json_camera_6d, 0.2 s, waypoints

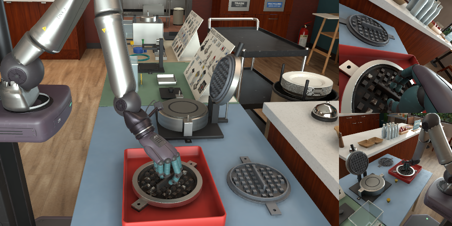R -6 181 883, 4 92 40, 80 20 -56, 22, tips 15 29 124, 24 66 125, 6 66 125, -10 41 63, -22 40 55. Base. Camera 581, 2 -90 -44
{"arm": {"position": [-0.006, 0.181, 0.883], "rotation": [0.592, -0.343, 0.729, 0.805, 0.203, -0.558], "gripper": 0.022, "thumb": [0.015, 0.029, 0.124], "index": [0.024, 0.066, 0.125], "middle": [0.006, 0.066, 0.125], "ring": [-0.010, 0.041, 0.063], "little": [-0.022, 0.040, 0.055]}, "base": [0.000, 0.000, 0.000]}

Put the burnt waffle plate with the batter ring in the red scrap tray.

{"arm": {"position": [-0.007, 0.176, 0.881], "rotation": [0.592, -0.342, 0.730, 0.805, 0.204, -0.557], "gripper": 0.027, "thumb": [0.015, 0.024, 0.124], "index": [0.024, 0.066, 0.125], "middle": [0.006, 0.066, 0.125], "ring": [-0.010, 0.041, 0.064], "little": [-0.022, 0.040, 0.056]}, "base": [0.000, 0.000, 0.000]}
